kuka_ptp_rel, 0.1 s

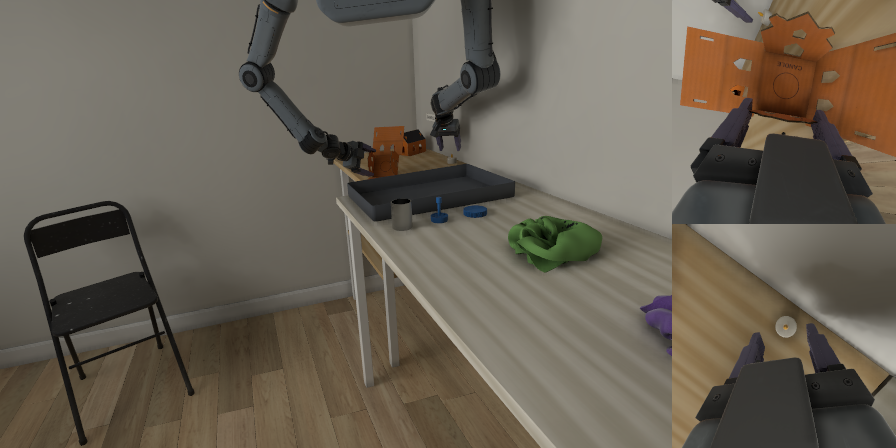R joints 6 8 -23 74 18 -57 31, 521 -231 72, 41 -18 -89, -40 -92 0, 62. L joints 27 37 -110 80 40 -3 -24, 353 88 67, 63 -62 -47, -52 12 -85, 86. Torso joints 655. Base. Camera -1348 -54 442, 93 17 -34, 14 -98 -10

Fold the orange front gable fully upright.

R: PTP_REL {A1 0.20, A2 -0.15, A3 0.24, A4 -0.29, A5 0.13, A6 -0.03, A7 0.21}
L: GRIP(83.2)
